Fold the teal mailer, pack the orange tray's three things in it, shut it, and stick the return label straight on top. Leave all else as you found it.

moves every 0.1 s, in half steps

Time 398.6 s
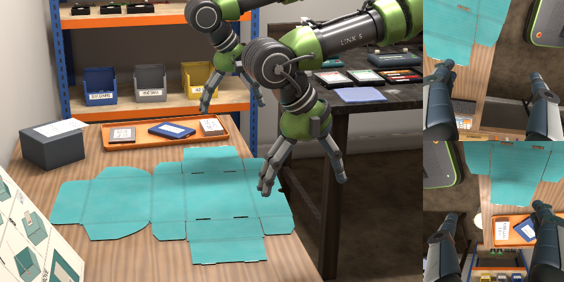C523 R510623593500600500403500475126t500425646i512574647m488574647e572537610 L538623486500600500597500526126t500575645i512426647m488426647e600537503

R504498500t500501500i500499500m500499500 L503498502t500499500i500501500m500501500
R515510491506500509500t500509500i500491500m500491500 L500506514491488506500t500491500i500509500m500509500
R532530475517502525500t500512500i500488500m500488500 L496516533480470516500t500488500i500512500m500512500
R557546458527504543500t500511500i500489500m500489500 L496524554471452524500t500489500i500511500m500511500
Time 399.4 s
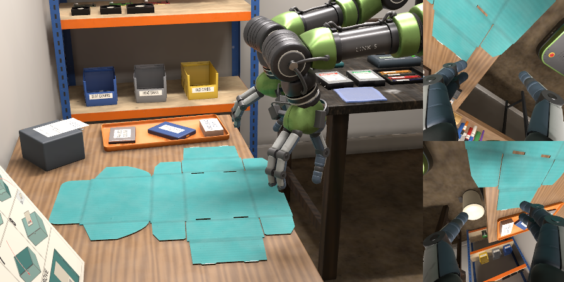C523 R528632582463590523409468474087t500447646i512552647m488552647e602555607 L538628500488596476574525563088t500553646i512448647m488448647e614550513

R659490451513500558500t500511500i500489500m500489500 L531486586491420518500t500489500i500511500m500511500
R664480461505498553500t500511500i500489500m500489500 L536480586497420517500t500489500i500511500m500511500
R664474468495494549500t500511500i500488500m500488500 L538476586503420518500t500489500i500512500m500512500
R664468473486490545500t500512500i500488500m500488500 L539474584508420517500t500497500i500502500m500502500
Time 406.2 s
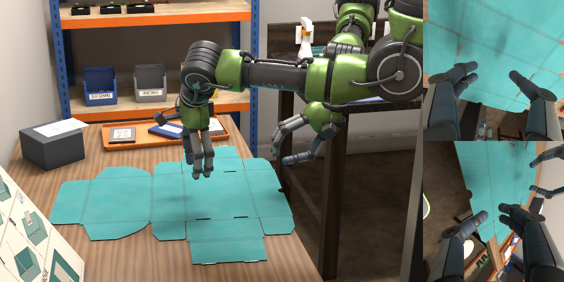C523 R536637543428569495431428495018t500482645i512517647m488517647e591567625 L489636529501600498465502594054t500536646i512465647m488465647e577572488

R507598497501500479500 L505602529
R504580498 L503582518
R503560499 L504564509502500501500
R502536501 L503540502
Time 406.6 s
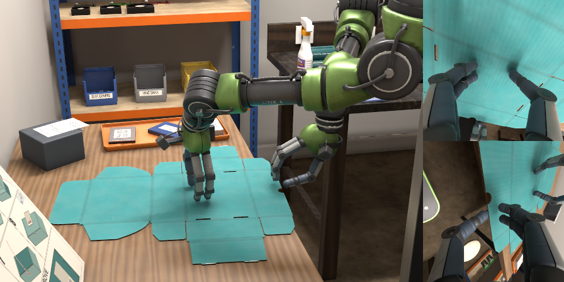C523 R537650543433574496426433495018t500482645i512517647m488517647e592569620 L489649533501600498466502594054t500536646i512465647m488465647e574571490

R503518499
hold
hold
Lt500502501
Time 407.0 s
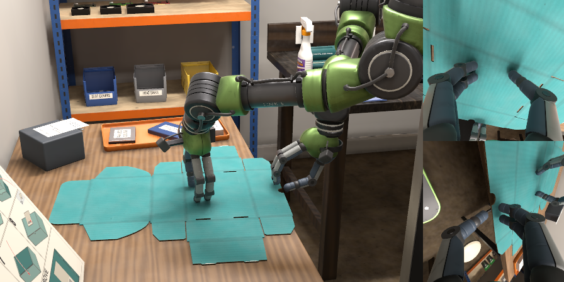C523 R537651543433574496426433495018t500482645i512517647m488517647e591569619 L489649533500600499466501594053t500535645i512465647m488465647e574571490

hold
Lt500503501m500499500
R494502501 L504518498i500499500
R490504501 L504526498
R481506500 L504528498t500504501
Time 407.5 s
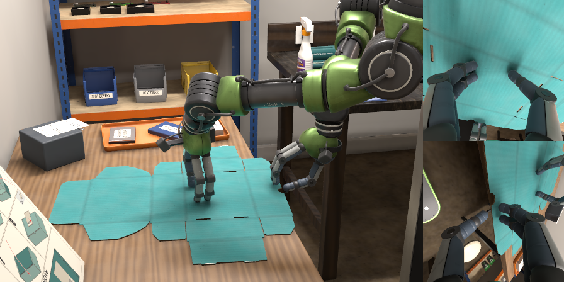C523 R537652543433574496426433495018t500482645i512517647m488517647e592569619 L489650533500600500466500594053t500535645i512464646m488464646e574571490

R477504500
R477498500 Lt500505501
R479492499
R482482498 Lt500506501
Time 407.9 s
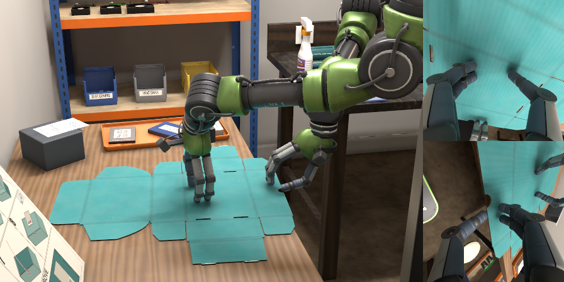C523 R534652543433574496426433495019t500481646i512517647m488517647e592569617 L489650533500600500466500594053t500535645i512464646m488464646e573571490

R482476498t500501500
R482468498499500497500 Lt500507501i500501501m500501501
R482462498500500496500
R479454499502500494500t500504499 Lt500507502m500501502
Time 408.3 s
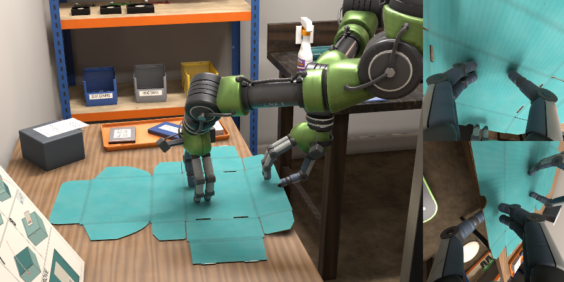C523 R532648543434575495425434495022t500478646i512517647m488517647e593569617 L489650533500600499466501594053t500535645i512464646m488464646e573571490

R475452498500500493500 Lt500507502
R466450498498500492500t500507498 Lt500508502
R459452498496500491500t500508498 Lt500508502i500500501
R450456497495500490500
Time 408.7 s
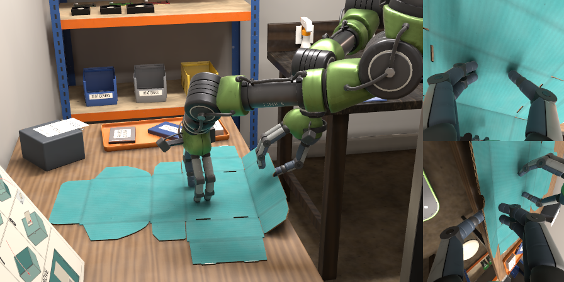C523 R528640542437578495422437495022t500478646i512517647m488517647e595569615 L489650533500600499466501594053t500535645i512465646m488465646e573571490

R444460498494500491500t500509498 Li500500501
R438468497491500492500 Lt500509502
R433474498492500495500t500508497
R431484497490500496500 Lm500500501
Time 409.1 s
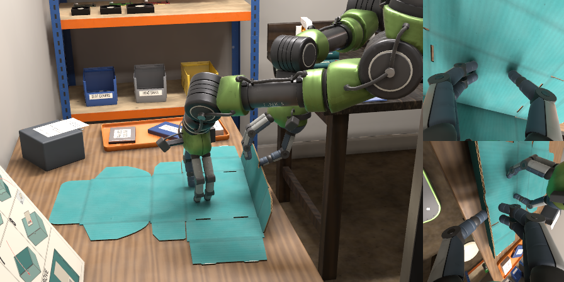C523 R520635542441580492419441497019t500481646i512517647m488517647e595570610 L489649533500600499466501594053t500535646i512465647m488465647e573571490

R430492499489500498500t500507497 Lt500510502
R433504498489500498500
R436512500491502499500 Lt500510501m500499501
R447524502491502499500t500505499 Li500499501
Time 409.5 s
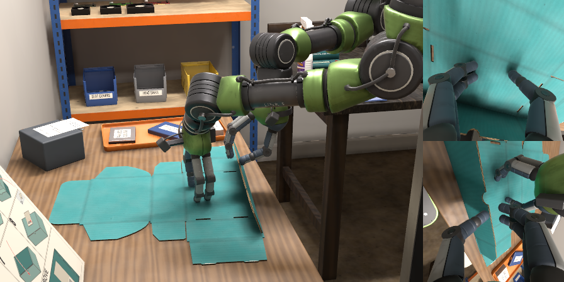C523 R511635542442581487419442501016t500484644i512517647m488517647e593571604 L489649533500600500466500594053t500535646i512465647m488465647e573571490

R458532502491500499500t500504499 Lt500511501
R470536502490500501500t500503500
R479532503490500501500t500502500
R486526503t500500501
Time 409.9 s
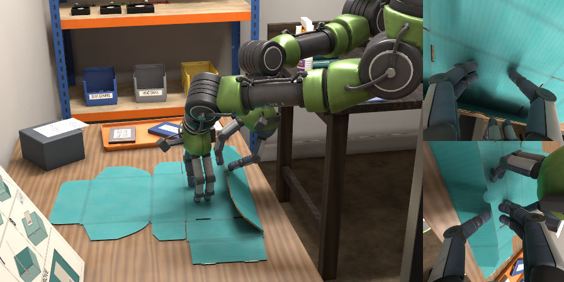C523 R506639542442580483419442504012t500488644i512517647m488517647e592572602 L489649533500600500466500594053t500536646i512465647m488465647e573571490

R489522503t500497501 Lt500511501m500498501
Rt500495502 Li500498501
Rt500493503
Rt500491504 Lt500511501
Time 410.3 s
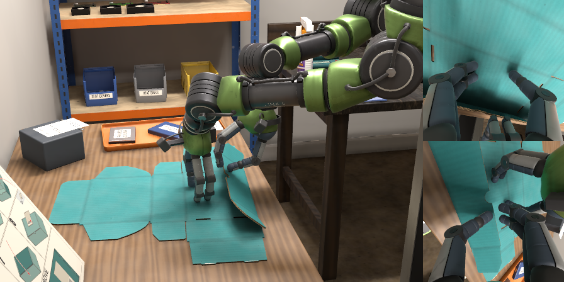C523 R506640542442580482419442505010t500490642i512517647m488517647e592572602 L489649533499600499466500594053t500536646i512465647m488465647e573571490

Rt500489505 Lm500497501
Rt500487505 Lt500512501i500497501
Rt500486506
R492510502501500498500t500480506i500504500m500504500 L503526499t500515500i500494500m500494500
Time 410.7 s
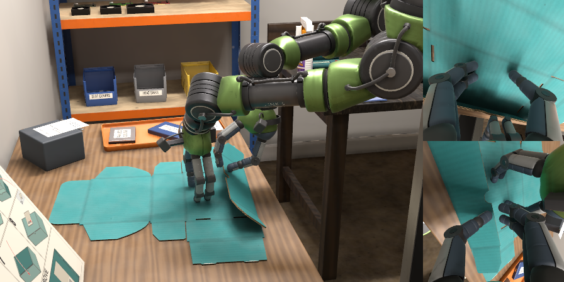C523 R506640542442579482419442505011t500489643i512517647m488517647e592572602 L489649533499600499466500594053t500536646i512465647m488465647e573571490

R499492502504500493500t500472505i500509500m500509500 L501520498i500493500m500493500
R511472505506498487500t500469504 L501512498t500515500
R531460515507498481500t500468503 L503502488497508498500i500493500m500493501
R546450529507496478500t500481500 L510492473497518501500i500493500m500493501
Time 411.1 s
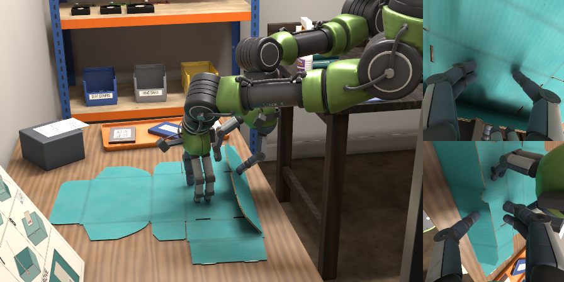C523 R507637542446583483416446503046t500462647i512525647m488525647e592572602 L489650533500600499467501594065t500544645i512462646m488462646e574571490

R564454557509496478500t500493500 L529486447498530503500t500505500i500498500m500498500
R576464578512496477500t500501500 L546482430498538506500t500491500i500507500m500506500
R575478583512498481500t500511500 L559482433497534508500t500479498i500514499m500514498
R569492579510500485500t500516499 L561488448498526506500t500472496i500519497m500519497
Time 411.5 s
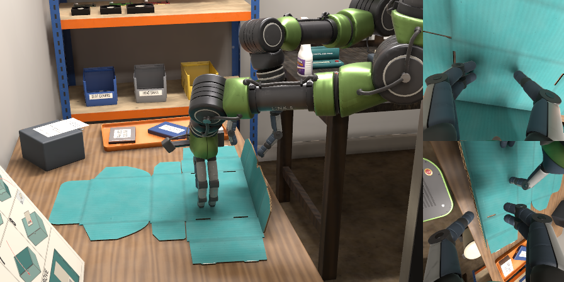C523 R517630552457589487410457499051t500458647i512526647m488526647e599571606 L494648524497600499483501599059t500541645i512464646m488464646e580572487

R559500572509500489500t500515499 L557496465498518503500t500499500i500498500m500497500
R552506571509500489500 L556500474498514503500t500506501i500493501m500493501
R554520576511500490500 L564502481498510503500t500512502i500489502m500489502
R558536581512500489500 L574506488500506504500
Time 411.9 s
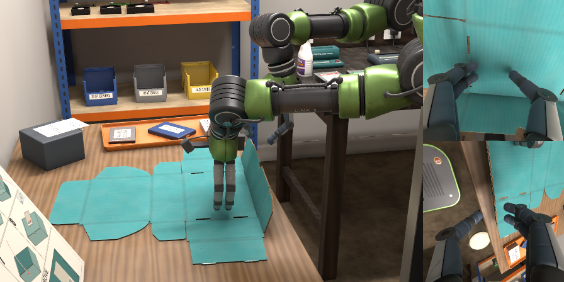C523 R526631564463592491407462497037t500472646i512526647m488526647e607568608 L503647519495600498492502600055t500537645i512465646m488464646e590573484

R553554566 L571510495500502504500
R535564546 L559516500500500504500m500499500
R500554526 L537520502
R466538516501504498500 L519524500
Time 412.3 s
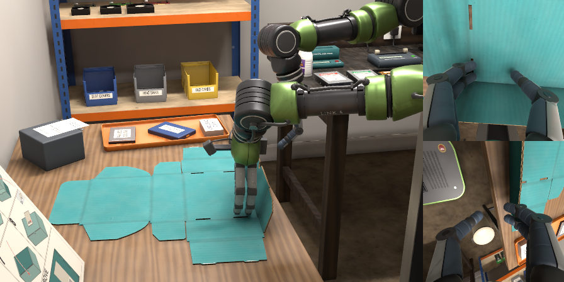C523 R533640573466594494406466495036t500472646i512526647m488526647e613566608 L513649518492600498493502600059t500539645i512463647m488462647e599572482

R441518508500510500500 L504520500
R433508501498514499500 L503520499
R435504490496518500500
R439502481494524498500
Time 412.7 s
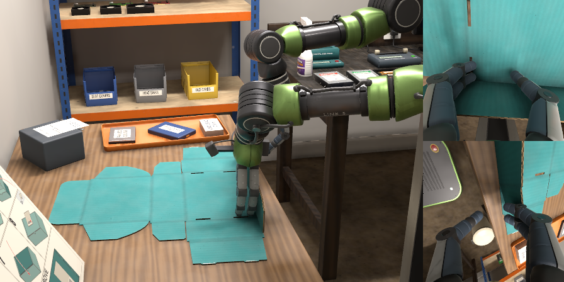C523 R524642574466594495406466502036t500472646i512525647m488526647e607569603 L513649518492600498493501600059t500538645i512463647m488461646e600572482

R446500469493530496500
R453500459493538496500i500502500 Lt500501501
R462500448493544496500i500503500 Lm500502501
R472500440493548496500 Lt500502501
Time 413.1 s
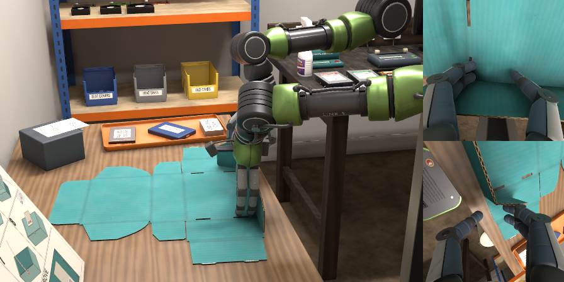C523 R516642568467594499408468520036t500472646i512524646m488526647e599571600 L513649518492600498493501600059t500538645i512463647m488461646e599572482

R484498436494548494500
R495498433494550494500i500503501
R503496431493550493500 Lm500503502
R510498435493550493500
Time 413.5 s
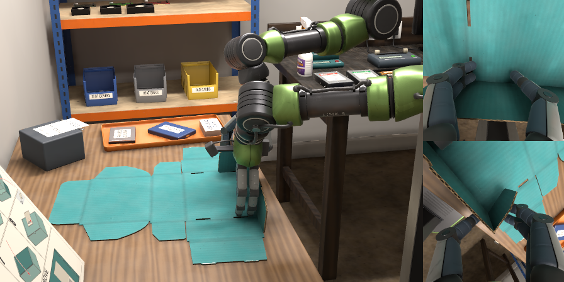C523 R514642558470595505416471545037t500472646i512528647m488526647e593572600 L513649518492600498493501600059t500538645i512463647m488461646e599572482

R508498442495552492500i500499500
R506498449497552493500 Lt500503502
R506498457498552492500t500501499i500497499
R506498464499548494500
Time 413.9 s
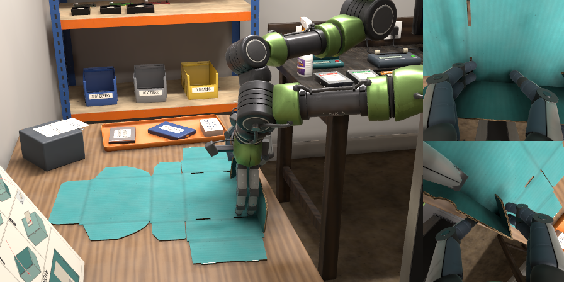C523 R516642550476596511431475568039t500472646i512528647m488528647e590572600 L513649518492600498493501600059t500538646i512463647m488461647e599572482

R504498474499536494500m500497499 Lm500503501
hold
Rm500496499 Lt500504500m500503501
Rm500496499
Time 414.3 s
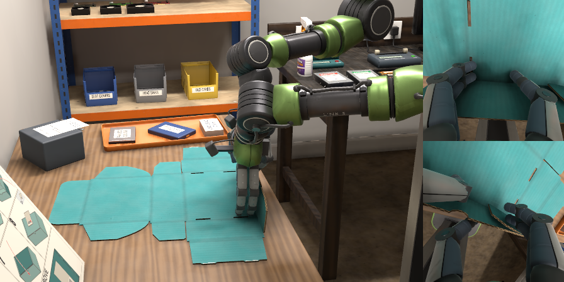C523 R517641547480597514441477578037t500473645i512526646m488528647e589572599 L513649518492600499493501600059t500538646i512463647m488461647e600572482

Rm500495499 Lm500504501
hold
R498498499t500495500i500505500m500500499
R503490499t500486500i500512500m500508499
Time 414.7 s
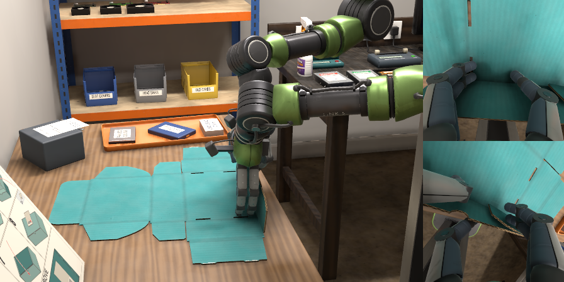C523 R517641547480597514442477578041t500471645i512528646m488529647e589572599 L513649518492600498493501600059t500539646i512463647m488462647e599572482

R506478502t500485500i500511500m500510499
R511460502t500487500m500510499
R512446503t500492499m500507499
R510432504t500496500m500504500
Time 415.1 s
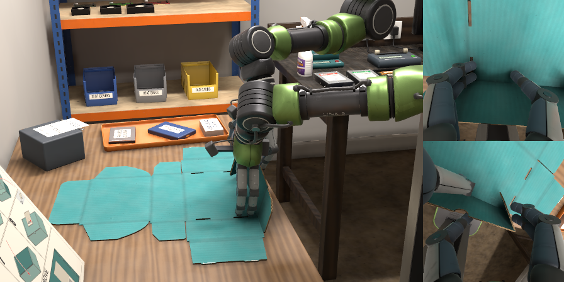C523 R518635547480597514441477578066t500455645i512537646m488540646e591572600 L513649518492600498493502600060t500539645i512463647m488462647e599572482

R501430506500504500500t500503500i500498500m500498500 L503518499m500503501
R475448503494520494500t500510500i500494500m500493501 L503508499
R447472498488540490500t500515499i500491499m500488500 L504494498500502500500
R423492492484556485500t500515498i500491499m500488499 L505468496499508502500
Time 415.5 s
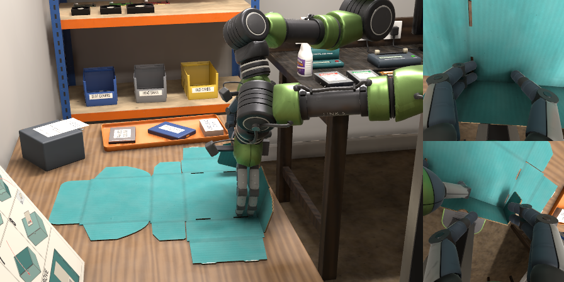C523 R514627547485598512451482585049t500466645i512531646m488533646e590572599 L513649518493600498493502600061t500541646i512463647m488464647e600572482

R413504488482564484500t500498500i500505500m500503500 L506440494496514502500
R411514487480568483500t500493501 L506408490495522504500t500499500m500499500
R419528487482566484500 L513392487492532505500t500498499m500498499
R437558487484552488500 L524400480490546508500t500497499m500497499
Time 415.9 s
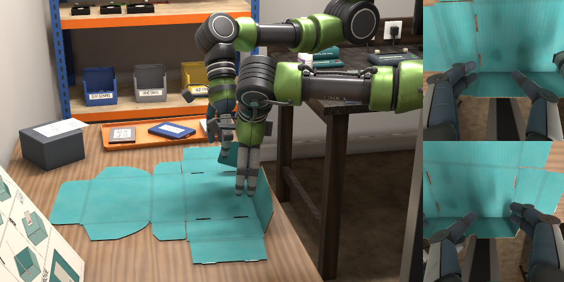C523 R501630545497600505483494598058t500462645i512537646m488537646e580573594 L514635516490599496506504600060t500540646i512463647m488464647e602572481

R460588489490534494500 L535422475486558510500
R481602493 L546454472484566511500t500499500
R493598496 L551478471481570512500
R499580497 L554494470481572512500
